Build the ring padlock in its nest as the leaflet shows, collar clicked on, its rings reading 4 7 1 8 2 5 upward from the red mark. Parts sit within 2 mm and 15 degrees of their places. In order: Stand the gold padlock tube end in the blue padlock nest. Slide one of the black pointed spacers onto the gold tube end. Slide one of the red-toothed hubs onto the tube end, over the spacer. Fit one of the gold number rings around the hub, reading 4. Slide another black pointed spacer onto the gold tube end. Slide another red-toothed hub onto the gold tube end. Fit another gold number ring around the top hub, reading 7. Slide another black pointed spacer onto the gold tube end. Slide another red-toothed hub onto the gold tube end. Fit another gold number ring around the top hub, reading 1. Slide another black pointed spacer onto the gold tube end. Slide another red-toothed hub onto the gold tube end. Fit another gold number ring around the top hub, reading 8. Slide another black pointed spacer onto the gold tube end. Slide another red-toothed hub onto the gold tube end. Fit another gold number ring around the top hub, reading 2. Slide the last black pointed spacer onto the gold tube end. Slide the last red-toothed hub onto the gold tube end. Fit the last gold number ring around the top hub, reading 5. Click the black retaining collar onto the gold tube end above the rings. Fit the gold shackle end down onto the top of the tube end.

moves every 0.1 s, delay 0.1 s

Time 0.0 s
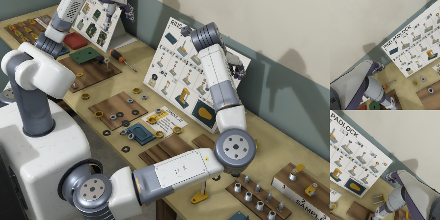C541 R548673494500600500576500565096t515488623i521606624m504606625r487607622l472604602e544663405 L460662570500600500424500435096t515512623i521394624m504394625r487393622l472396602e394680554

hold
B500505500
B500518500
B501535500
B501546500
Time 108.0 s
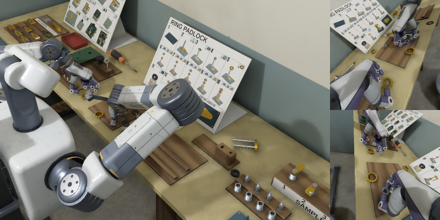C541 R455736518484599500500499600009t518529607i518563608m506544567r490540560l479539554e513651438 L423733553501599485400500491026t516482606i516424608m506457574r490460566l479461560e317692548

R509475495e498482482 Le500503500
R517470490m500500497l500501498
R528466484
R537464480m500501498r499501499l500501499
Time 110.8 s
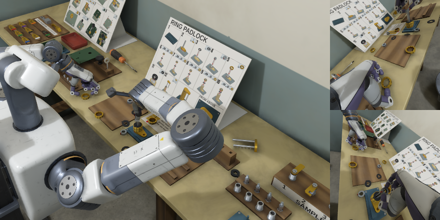C541 R480716501490599507506494600009t518530607i518563608m506545563r490543556l478542551e520647403 L423735553501599484400500490026t516482606i516424608m506457574r490460566l479461560e317693548

R500504500 L499506500
R500504500 L500505500
R500504500 L501503500
hold
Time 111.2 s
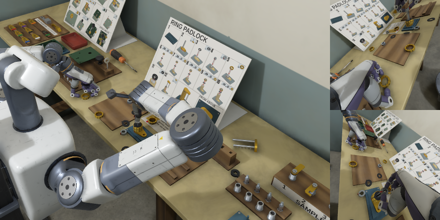C541 R480718501490599507506494600009t518530607i518563608m506545563r490543556l478542551e520647403 L423738553501599484400500490026t516482606i516424608m506457574r490460566l479461560e317693548

hold
hold
R500503500499495501500t499504498i501493497 Lt500496500i500505500
R500506501498489502500
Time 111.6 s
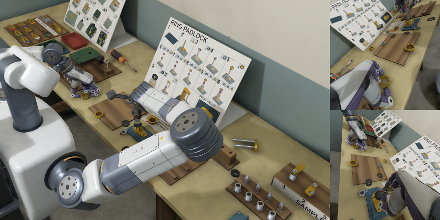C541 R480718501490599506505494600009t518530607i518563608m506545563r490543556l478542551e521647403 L423738553501599484400500490026t516482606i516424608m506457574r490460566l479461560e317693548

R501510501498487503500 Li501505500
R501512501498490503500t500505497 Lt501498500i501505500
R500514500499494502500 Li501505500
R500514500 Lt500498500i500505500
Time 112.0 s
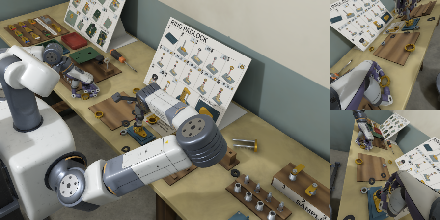C541 R480722501486599502491497600009t517530607i518563608m506545563r490543556l478542551e524653404 L423738553501599484400500490019t516478606i517430608m506457574r490460566l479461560e317693548

R500513500e500501504 Lt499500500i500501500
R500511500t500503498i501494497 Lt500497499i500502498m500500499r500500498l500500498
Rt500501499i500498499 Lt500495498i501504497m500500497r500500497l500500497
Rt500499500i500501500 Li501505497r500500497
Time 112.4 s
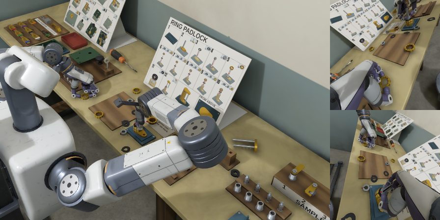C541 R480727501486599502489497599009t517530607i518563608m506545563r490543556l478542551e525655406 L423738553502599484400500490017t517477606i517432607m506457573r490460565l479461559e317693548

Rt500496500i500503500 Lt500494499i501507498m500500497r500500497l501500497
Rt499494502i499505500 Lt500495499m500500497r500500497
Rt499493500i499508499m500499505r500500503l500498504 Lm500500497r500500497l501499498
Rt499497499i499505499m500499506r500498506l500499503 Lm500500497r500500497l500500498
